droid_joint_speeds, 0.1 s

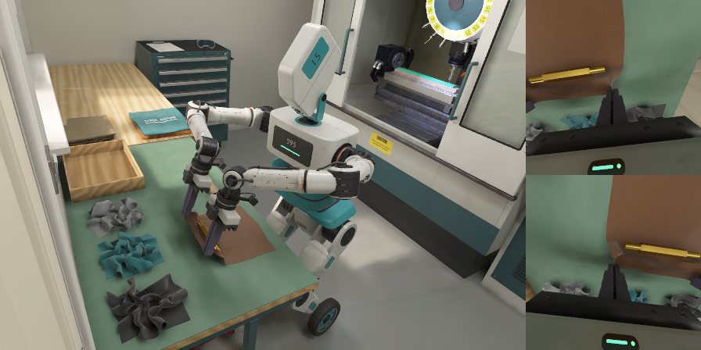R joints 100 24 -94 93 -99 86 -100, 547 -92 56, 31 -5 -95, 19 98 1, 2. L joints 110 26 -111 86 95 -67 48, 588 113 57, 32 -6 -95, 19 98 0, 2. Torso joints 229. Base. Camera 1052 808 837, -59 -62 -51, -75 65 8

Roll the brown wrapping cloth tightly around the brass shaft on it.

[0.10, 0.07, -0.11, 0.65, -0.43, 0.02, 0.60, 1.00, 0.18, 0.29, -0.12, 0.77, -0.57, 0.25, 0.65, 0.99, 0.000, 0.000, 0.000, 0.00]
